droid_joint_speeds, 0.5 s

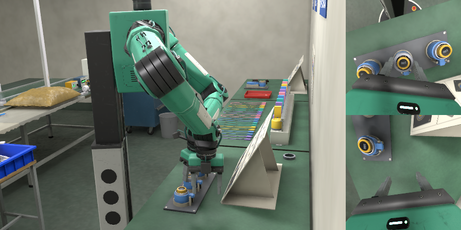R joints 65 80 -122 131 42 -54 -16, 261 -379 110, -1 0 -100, 99 -11 -1, 71. L joints 44 -10 -105 89 -123 92 62, 214 -163 66, -17 16 -97, 69 72 -1, 54. Torso joints 835. Base. Camera 195 -1530 684, -3 96 -26, 100 2 -5

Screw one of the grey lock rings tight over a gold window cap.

[0.00, 0.00, 0.00, 0.00, 0.00, 0.00, 0.01, 0.36, 0.26, -0.24, -0.41, 0.05, -0.04, -0.03, -1.69, 0.60, 0.001, 0.000, 0.000, 0.000]
